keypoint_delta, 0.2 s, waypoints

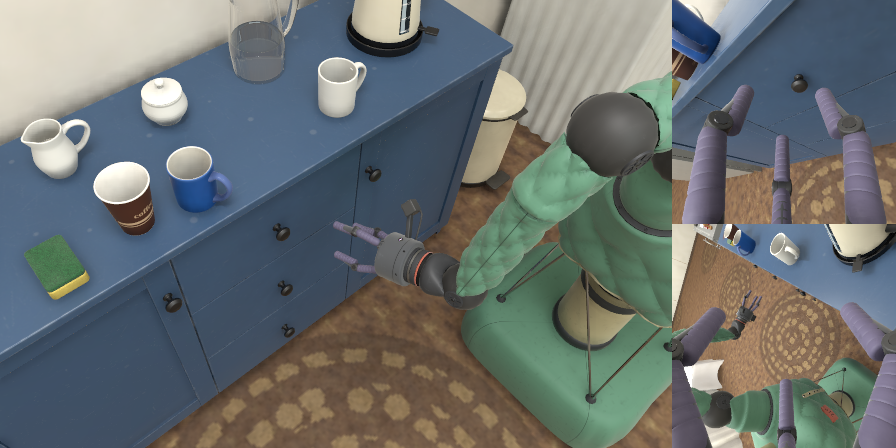R 479 497 1101, -78 53 -33, -21 28 94, 102. L 52 887 609, -78 27 57, 63 25 74, 62. Camera 1075, 3 81 58, 100 -4 0

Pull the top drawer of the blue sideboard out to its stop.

R500500501 L438580536497496499499492499
